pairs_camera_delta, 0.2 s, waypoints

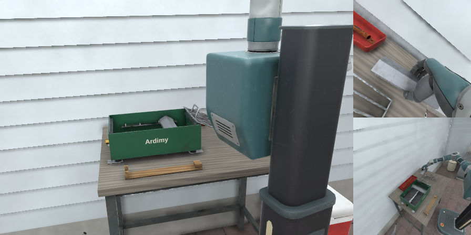R 328 -30 1413, -5 95 31, -28 -31 91, 51, tips 15 12 125, 21 78 125, 4 77 126, -12 77 121, -27 73 109. Base. Camera 1284, -3 -95 -32

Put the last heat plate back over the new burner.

position x=-59 y=-43 z=-49 rotation rx=-0.3 ry=-11.9 rz=-3.9 grip=-15 thumb thumb_x=+0 thumb_y=+22 thumb_z=-3 index index_x=+0 index_y=-11 index_z=-1 middle middle_x=+0 middle_y=-9 middle_z=-3 ring ring_x=+0 ring_y=-2 ring_z=+0 little little_x=+0 little_y=+0 little_z=+0 | base forward=+0 left=+0 turn_left=+0.0
